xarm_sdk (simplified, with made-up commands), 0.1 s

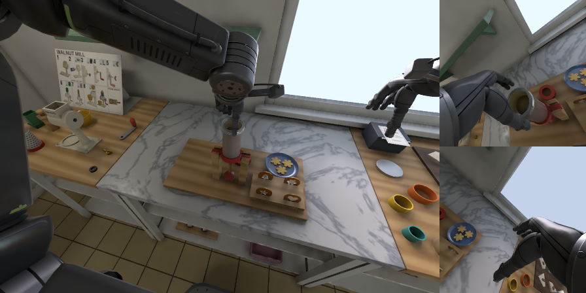R 508 -241 1139, 0 0 -100, 100 0 0, 81, tips 13 -10 103, 18 89 104, 3 90 105, -11 90 102, -24 88 86. L 493 74 1082, 0 -1 -100, -97 -26 0, 75, tips 13 5 104, 20 -83 105, 5 -83 105, -8 -33 55, -18 -33 50. Base. Head 14 46. Camera 131 18 1360, 68 17 -72, 25 -97 0
right.set_servo_cartesian([508.0, -241.2, 1138.8, -179.9, 0.0, 89.9])
right.set_gripper_position(850)
right.move_thumb(12.5, -10.4, 103.3)
right.move_index(17.7, 89.0, 104.3)
right.move_middle(3.3, 89.6, 105.3)
right.move_ring(-10.5, 89.9, 102.2)
right.move_little(-23.7, 87.8, 85.8)
left.set_servo_cartesian([493.3, 74.3, 1082.3, 179.9, -0.7, -75.2])
left.set_gripper_position(787)
left.move_thumb(12.9, 4.6, 104.0)
left.move_index(19.9, -82.5, 105.4)
left.move_middle(5.4, -82.8, 105.1)
left.move_ring(-8.5, -33.4, 55.4)
left.move_little(-18.1, -32.8, 49.9)
base.move(0.0, 0.0, 0.0)
head.move(14.4, 45.6)

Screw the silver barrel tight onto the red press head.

right.set_servo_cartesian([508.0, -240.7, 1138.9, -179.9, -0.1, 89.9])
left.set_servo_cartesian([493.2, 75.0, 1072.7, 180.2, -0.1, -71.8])
left.set_gripper_position(677)
left.move_thumb(12.9, -2.4, 104.0)
left.move_index(19.9, -77.6, 105.4)
left.move_middle(5.5, -77.7, 105.1)
left.move_little(-17.9, -32.8, 50.1)
base.move(0.1, 0.0, 0.0)
